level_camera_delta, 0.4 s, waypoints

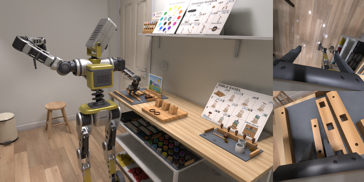R -34 590 1829, -23 85 48, 90 0 44, 34. L -764 283 1544, 0 100 0, 85 0 53, 110. Base. Camera 612, 1 29 96, 100 -3 0

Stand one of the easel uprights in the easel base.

R500500500500500500466 B500500500
